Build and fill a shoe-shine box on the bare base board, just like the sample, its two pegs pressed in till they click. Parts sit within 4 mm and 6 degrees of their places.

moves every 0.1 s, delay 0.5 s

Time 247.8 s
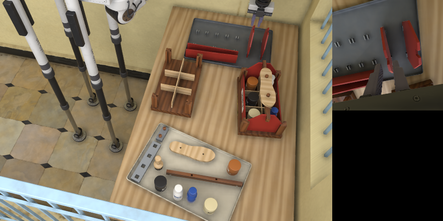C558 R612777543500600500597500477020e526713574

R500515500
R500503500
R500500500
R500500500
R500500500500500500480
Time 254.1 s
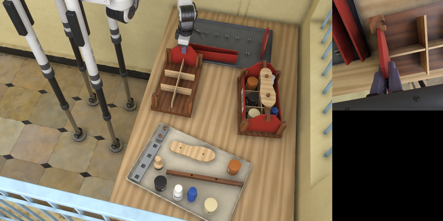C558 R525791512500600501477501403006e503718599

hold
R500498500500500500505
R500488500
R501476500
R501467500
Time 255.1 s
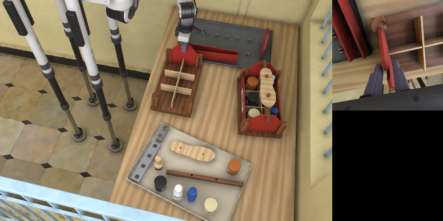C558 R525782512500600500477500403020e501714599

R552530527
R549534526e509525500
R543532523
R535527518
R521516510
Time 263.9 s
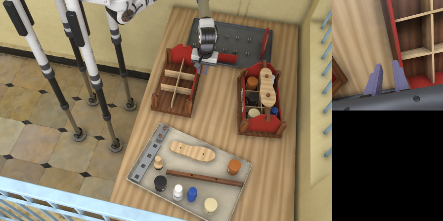C558 R550789484500600500402500522020e529726574

R554489538
R554492538
R554495537
R554497538
R555498538
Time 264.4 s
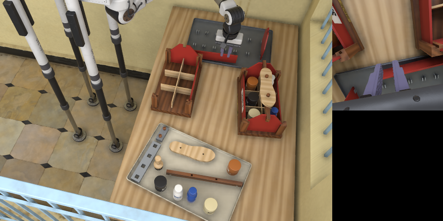C558 R577781503500600500403500522020e526725578

R555499538
R554501537
R548502533
R539502526
R523501515
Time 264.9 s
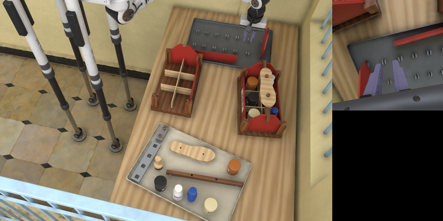C558 R604777522500600500403500522020e530725572

hold
hold
R501500499
hold
hold
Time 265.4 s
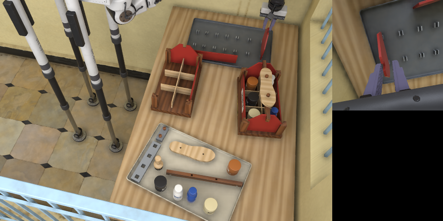C558 R628777538500600500402500522020e539726553

hold
hold
R500519499
R500538499
R500547500
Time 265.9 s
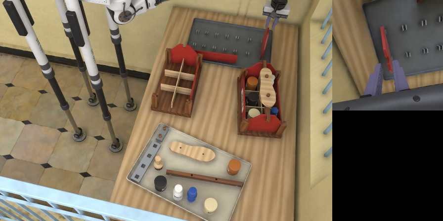C558 R629777539500600500402500522020e539726553

R500540500
R499524500
hold
hold
hold
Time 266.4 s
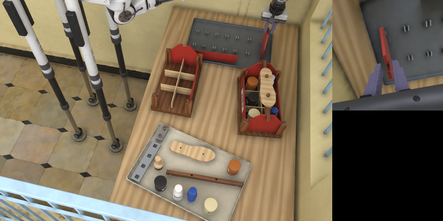C558 R629789539500600501402500522020e539732554

R501500500500500500480
hold
R500500500
hold
hold
hold
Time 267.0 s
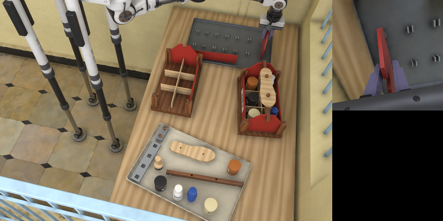C558 R629795539501600501403500522020e539735555

hold
hold
hold
hold
R500489500
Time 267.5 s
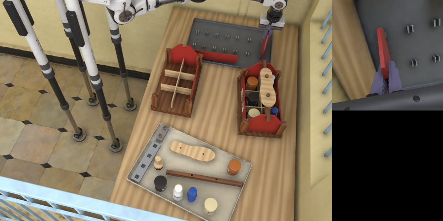C558 R629795539500600501403500522006e539735555

R498478498500499500500
R485469487500494500500
R470468476500488500500
R458468467500485500500
R453470464499483501500
R451471461499482501500
R452471461499481501500
R451472461499482501500
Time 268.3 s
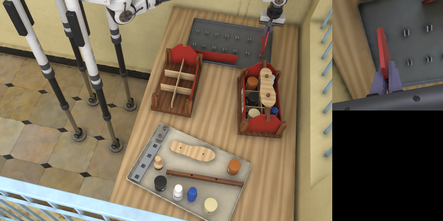C558 R623784534501600501401501514006e536729562

R451474461499482501500
R449482460500481501500
R448490458500480501500e497491501
R447497457500480501500
R447500457499480501500
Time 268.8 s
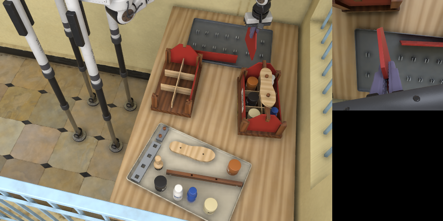C558 R601771517501600500401501486006e530722572

R447501457499480501500
R447500457500479500500
R446500457500479500500
R446501457500480500500
R447501457499480501500
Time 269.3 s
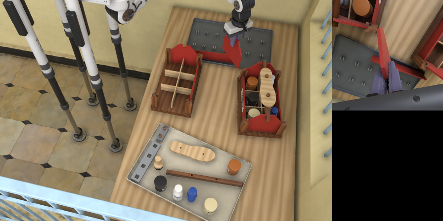C558 R573765495501600500413501451006e527714573

R448501458499480501500e515500469
R447500458499480501500e516503464
R447501458500480500500e515499458
R448500458500480500500e515501452
R449501459500481500500e513500450
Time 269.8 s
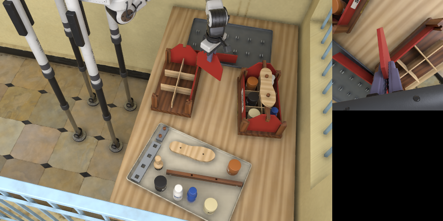C558 R548765475502600501433502426006e529708566

R456506464499483501500e507497454
R464510472499486500500e503494462
R479508484499492500500e501497478
R493503494500497500500
R500500500
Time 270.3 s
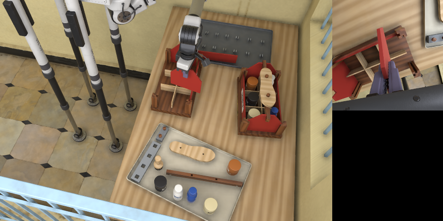C558 R519766452501600500465501406006e538707541

hold
hold
hold
R500501500
R500503500
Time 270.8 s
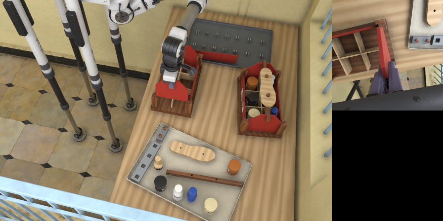C558 R509769445501600500478500402006e539705530

R500505500
R500506500
R500506500
R500505500
hold
hold
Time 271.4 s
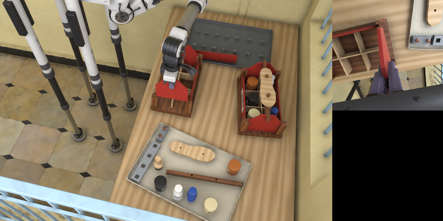C558 R509769445501600500478500402006e539705530

hold
R500508500
R500518500
R500526500
R500528500
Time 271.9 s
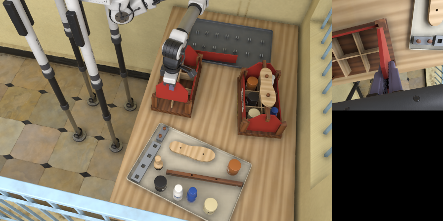C558 R509772445501600500478500402006e539706530

R500528500
R500526500
R500521500
R500515500
R500508500
hold
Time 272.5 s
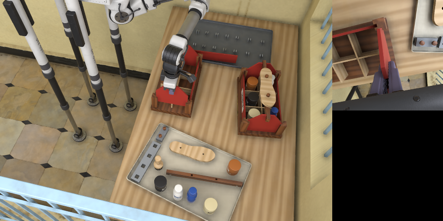C558 R509782445501600500478501402006e541711528

hold
R500500500
hold
hold
hold
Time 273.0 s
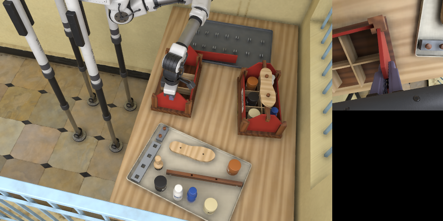C558 R509790445501600500478501403006e541714527

R500500500500500500510
R500500500500500500509
hold
hold
hold
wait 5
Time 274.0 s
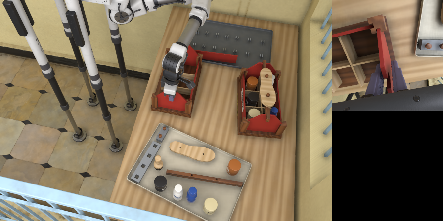C558 R509790445501600500478501402015e541714527

R499500499
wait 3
R500483501
R500466501
R500457500
R500461500
R500475500
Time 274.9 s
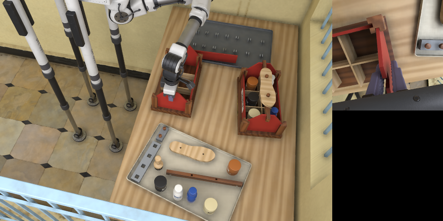C558 R509790444501600500478501402015e541714527

hold
hold
hold
hold
hold
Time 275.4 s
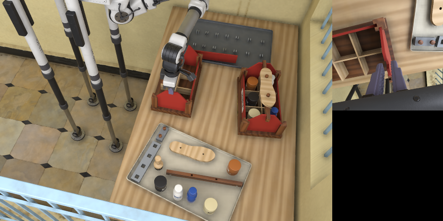C558 R509774445501600500478500402015e539706530

B500497500
B499492500
B498486500
R500500499 B497481500
B496476500
B495471500
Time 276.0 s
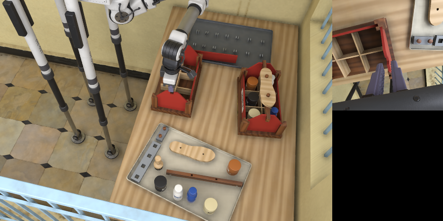C558 R509773445501600500478500402015e539706529

B494466500
B494463500
B494460500
B494458500
B493456500
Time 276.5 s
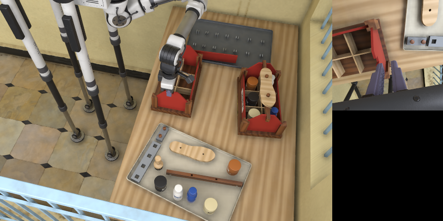C558 R506773436501600500478500402015e535706520

B492455499
B492455499
B493455500
B494457500
B494459500
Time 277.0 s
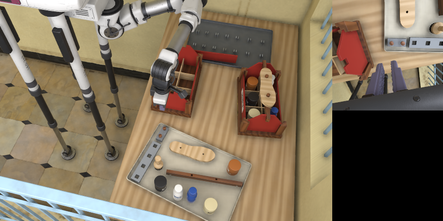C558 R499773420501600500478500402015e529706505

B494462500
B494465500
B495470500
B496474500
B497479500
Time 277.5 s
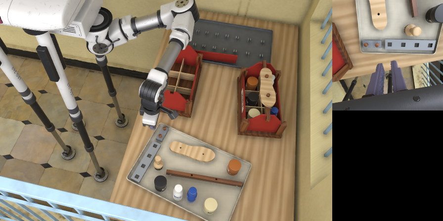C558 R489773396501600500478501403015e519706479

B497484500
B498490500
hold
hold
hold
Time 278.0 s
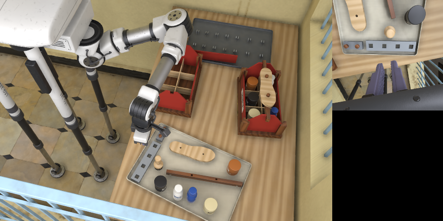C558 R483773381501600500478501403015e513706465

R510500519500500500505
R520500538
R529499555500499500500
R532499560
R533500562500499500500
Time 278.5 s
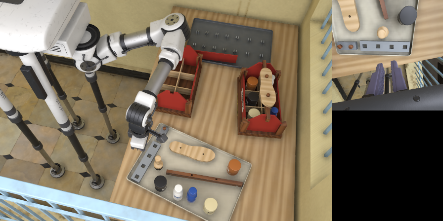C558 R482773378501600500478500403015e512706463

R533501562e472514569
R533502563e468516564
R533502563501499500500
R533501563
R534501563
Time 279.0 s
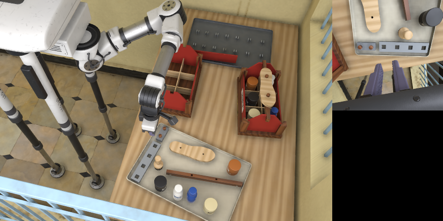C558 R494773400501600500479500402020e505708494

R534501563500499500500
R534503563
R533506562
R533510562501499500500
R533513561e477516517
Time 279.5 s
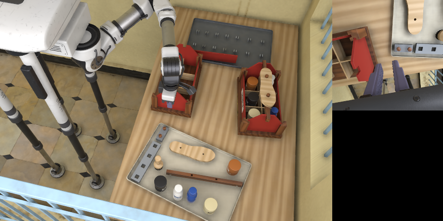C558 R509774429501600500480500402020e491714518

R534514561
R533515561
R533515562501499499500
R533515562
R534515561501499500500
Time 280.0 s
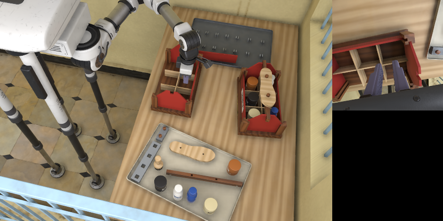C558 R528776464500600500481500402020e471722536

R534515561500499500500
R533516559
R529516553
R524514543501499499500
R515509524
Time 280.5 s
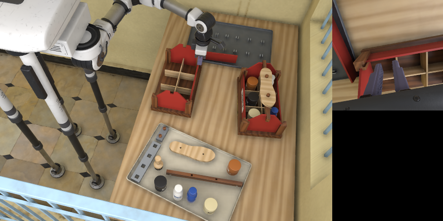C558 R545784496500600500482500402020e466728540

R507503509
hold
hold
R501500498
hold
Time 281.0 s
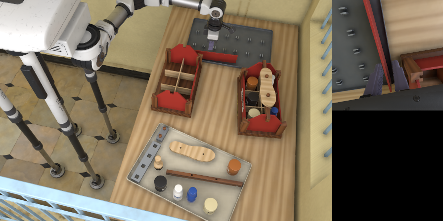C558 R559791523499600500484500401020e470732538

R501500498
R501500498
hold
hold
hold
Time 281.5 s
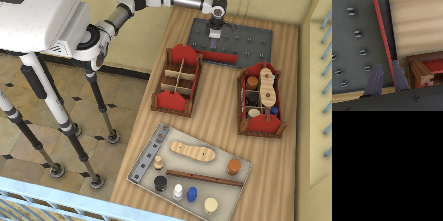C558 R560792523500600501484501401020e470732538

R500519499
R500538499
R500547499
R500540500
R500524500
